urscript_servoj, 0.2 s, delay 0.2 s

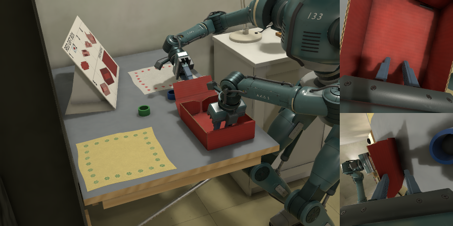R joints 20 68 -27 104 -54 64 -165, 411 -233 853, 10 87 -49, -6 -49 -87, 38. L joints 76 30 -88 99 88 -69 -29, 439 20 798, -4 -36 -93, -99 10 0, 30. Torso joints 301. Base. Camera 1049 950 1488, -36 -79 -49, -89 45 -7
servoj([0.3406, 1.1914, -0.4705, 1.8185, -0.9398, 1.1236, -2.8724]) # right
rq_move(168) # right
servoj([1.3323, 0.5231, -1.5334, 1.7247, 1.5288, -1.1979, -0.5051]) # left
rq_move(185) # left
set_torso([0.301])
set_base([0.000, 0.000, 0.0000])

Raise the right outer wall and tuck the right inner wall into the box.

servoj([0.3814, 1.1509, -0.4890, 1.8591, -0.9708, 1.0946, -2.8017]) # right
rq_move(144) # right
servoj([1.3276, 0.5204, -1.5376, 1.7198, 1.5248, -1.1949, -0.5049]) # left
